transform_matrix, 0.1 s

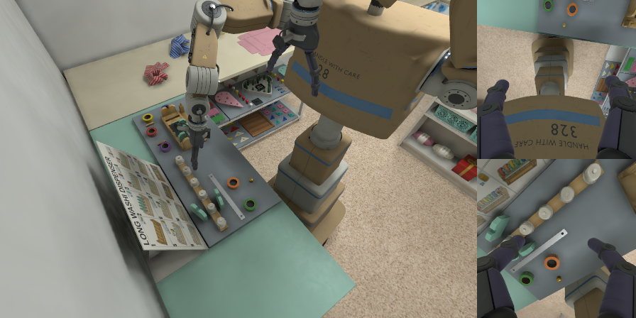R 491 -239 970, 11 -5 -99, -78 -63 -5, 86, tips 0 -51 146, 0 51 147. L 279 -51 1279, 0 0 -100, 0 -100 0, 126, tips 0 75 146, 0 -74 147. Base. Camera 779 255 1675, -43 -43 -80, -71 70 0
right matrix: 0.622 -0.776 0.107 0.491 -0.776 -0.629 -0.048 -0.239 0.104 -0.053 -0.993 0.970; gripper: 0.086; thumb: 0.000 -0.051 0.146; index: 0.000 0.051 0.147
left matrix: 1.000 -0.001 -0.002 0.279 -0.001 -1.000 0.000 -0.051 -0.002 0.000 -1.000 1.279; gripper: 0.126; thumb: 0.000 0.075 0.146; index: 0.000 -0.074 0.147
base: 0.000 0.000 0.000

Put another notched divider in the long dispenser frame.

right matrix: 0.622 -0.776 0.107 0.491 -0.777 -0.628 -0.046 -0.238 0.103 -0.054 -0.993 0.971
left matrix: 1.000 -0.001 -0.002 0.279 -0.001 -1.000 0.000 -0.050 -0.002 0.000 -1.000 1.279
base: 0.002 0.040 0.048
